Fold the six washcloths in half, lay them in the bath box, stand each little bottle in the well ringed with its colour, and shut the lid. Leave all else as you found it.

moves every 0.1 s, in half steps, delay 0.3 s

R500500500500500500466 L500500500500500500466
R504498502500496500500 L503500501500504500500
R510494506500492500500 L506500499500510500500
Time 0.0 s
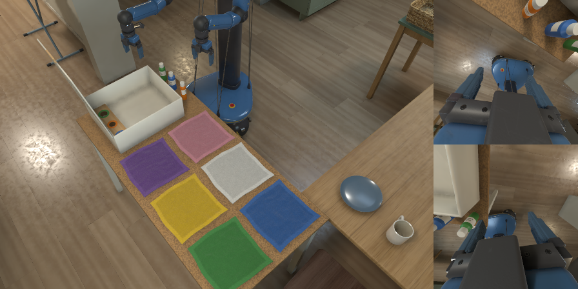C553 R377812642500600500415500553094e420764709 L476807619500600500415500553094e526773677

R520490509500486500500 L512502497500516500500
R529486513500482500500 L515502498500522500500
R536484513500476500500 L517502497500528500500
R543484514500472500500 L520504495500532500500
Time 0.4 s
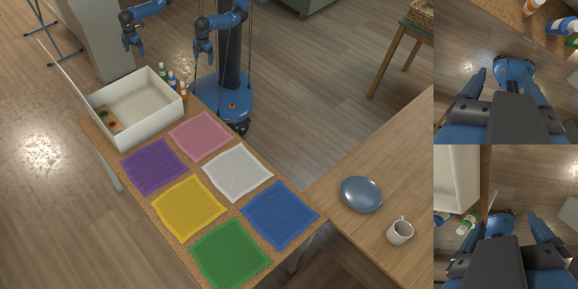C553 R379811643500600500413500549092e421765709 L477807619500600500418500557076e526773677

R549486512500472500500 L523506496500534500500
R553488510502470499500 L521504497500536500500
R552490509502470499500 L520504495500536500500
R552492506500470500500 L519504496500534500500
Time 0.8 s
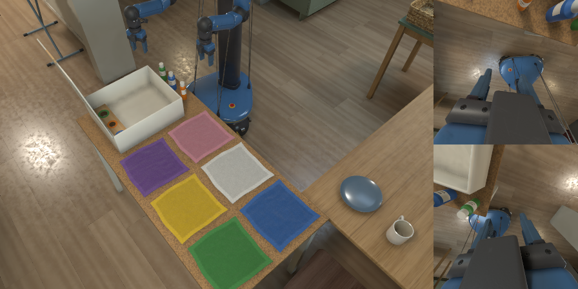C553 R387808646500600500405500532060e425767713 L481808618500600500433500574060e527774678

R556496504500470500500 L518504499500534500500
R558496503500468500500 L518502499500534500500
R559498502499466498500 L517502497500532500500
R562500498499466498500 L517502497499532498500
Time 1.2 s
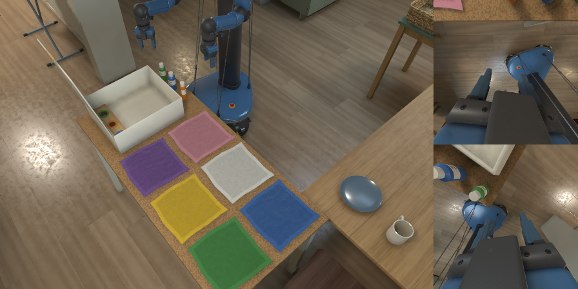C553 R399806647499600500400499509060e430769717 L485809617500600500455499589060e529774679

R565502496502466499500 L515504498499532498500
R569502494502466499500 L516504500500532500500
R571502490500466500500 L516502500500532500500
R574502488500466500500 L515502498500532500500
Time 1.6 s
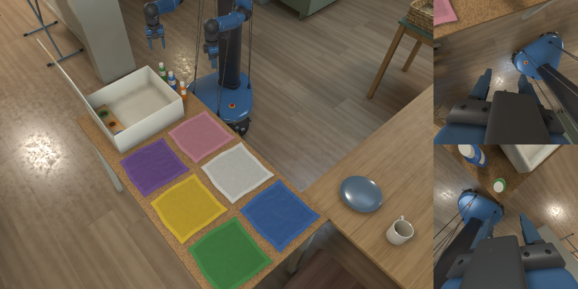C553 R413806647500600500401500483060e435771720 L489810617500600500479500598060e530774681

R578504486499466498500 L515502498500530500500
R581506484499464498500 L514502501500530500500
R585506482500464500500 L514502501498532501500
R585508479500466500500 L513502499500532500500
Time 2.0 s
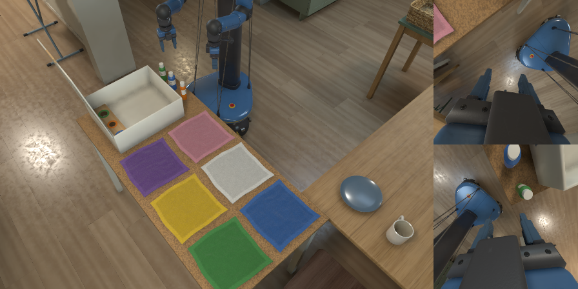C553 R429806645500600500410500457060e439771721 L492811616500600500504500600060e532774682

R587510478499466498500 L513502499500532500500
R590510474499464498500 L513504502500532500500
R585512475500468500500 L511502503500530500500
R577510477500472500500 L510500501500526500500
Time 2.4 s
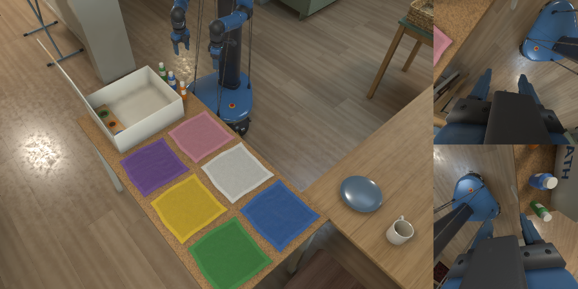C553 R448808641499600500424500435060e444771718 L495811616500600500528500596060e533774683

R561508482501478497500 L507500500500520500500
R546508487501484497500 L504502500500514500500
R527504491499490498500 L501500502500510500500
R511500496
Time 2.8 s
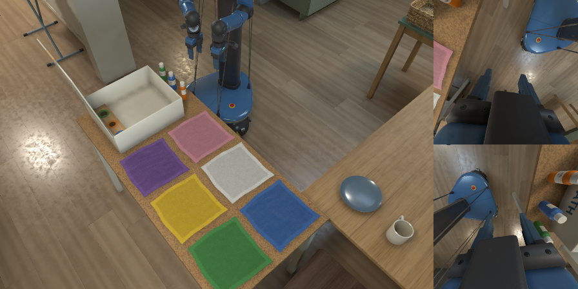C553 R466811636499600500442500419060e449769713 L498812617500600500548500588060e533774685

L500500500
R498500501500500500500 L500500500
hold
B501502499
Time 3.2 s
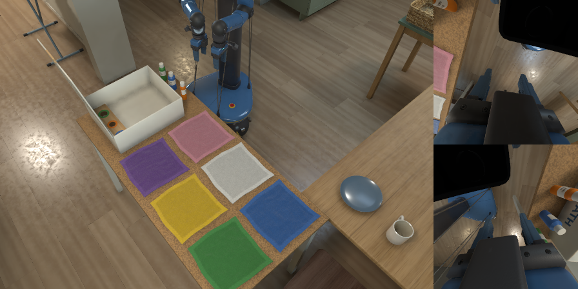C553 R471812634500600500447500415060e451767710 L498812617500600500553500585060e534774685

B505506497
B510511494
B514517490
B518522487
B523527485
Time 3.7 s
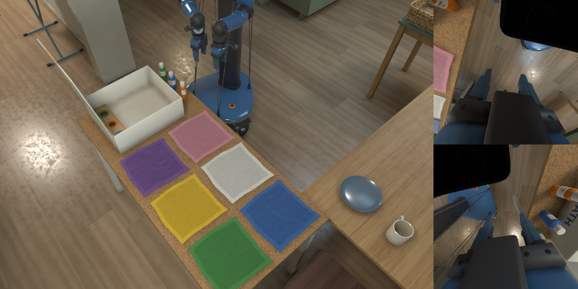C553 R471812633500600500447500415060e452767709 L498812616500600500554500584060e534774684

B527531483
B530535480
B533538478
B535541476
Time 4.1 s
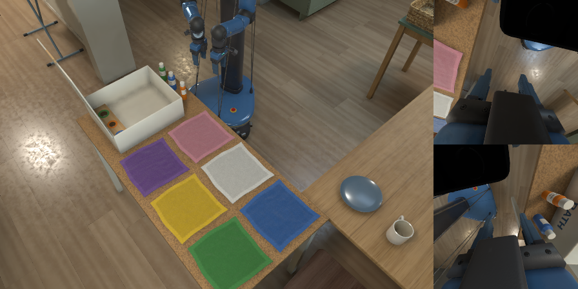C553 R471812625500600500444500417060e455768699 L497812606500600500556500583060e536774671

B537543475
B539545474
B540545474
B540546473
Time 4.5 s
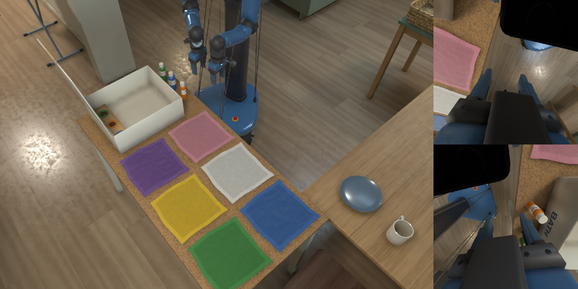C553 R470812606500600500439500421060e459767681 L496812586500600500561500579060e538774647

B539545473
B538544474
B537543476
B535541477
